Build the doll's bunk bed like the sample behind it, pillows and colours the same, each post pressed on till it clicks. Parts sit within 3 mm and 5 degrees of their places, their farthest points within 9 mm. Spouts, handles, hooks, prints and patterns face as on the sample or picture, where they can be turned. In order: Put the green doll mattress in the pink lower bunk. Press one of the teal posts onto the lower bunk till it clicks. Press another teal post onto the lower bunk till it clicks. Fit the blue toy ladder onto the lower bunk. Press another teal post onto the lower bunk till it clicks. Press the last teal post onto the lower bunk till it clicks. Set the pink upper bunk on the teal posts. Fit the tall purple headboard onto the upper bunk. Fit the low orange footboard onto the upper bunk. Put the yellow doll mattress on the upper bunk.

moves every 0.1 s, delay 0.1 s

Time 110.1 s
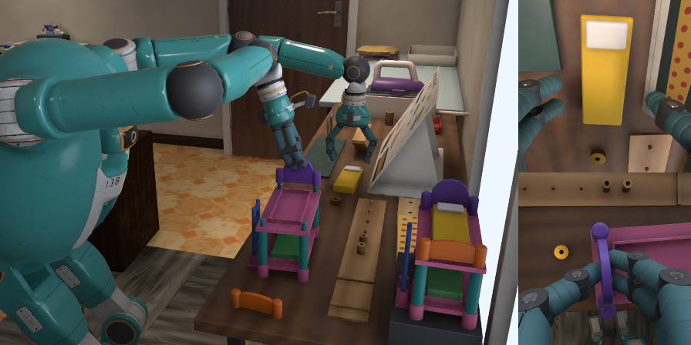C522 R520602529535592483476491403001t500491644i512509646m488509646e473548468 L561624602500600500594500466074t500546646i512455646m488455646e489557620

R500506500500500500500
R500506500t500534476m500470481
R500506500
R500506500
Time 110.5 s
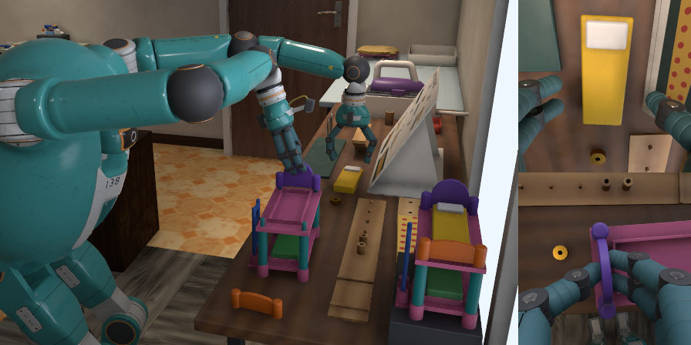C522 R519605529536592483476491403001t500491644i512509646m488509646e474549468 L561624602500600500594500466074t500546646i512455646m488455646e489557620

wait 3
Rt500530481i500473484m500474485
Rt500514494i500488495m500488495
Rt500499500i500501500m500501500
Rt500498500i500502500m500502500
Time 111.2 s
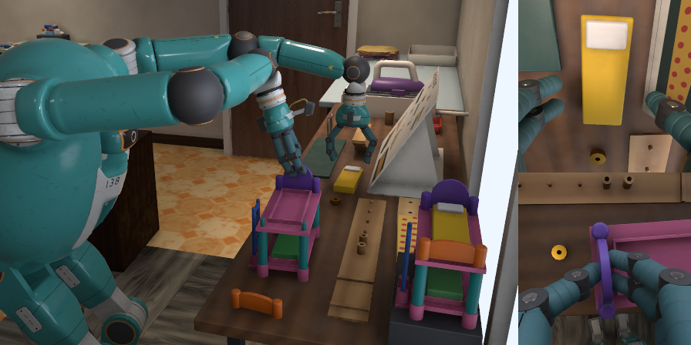C522 R519606529536592483476491403001t500490644i512509646m488509646e474550468 L561624602500600500594500466074t500546646i512455646m488455646e489557620

Rt500497500i500502500m500502500
Rt500497500i500503500m500503500
Rt500493500i500508500m500507500
Ri500507500
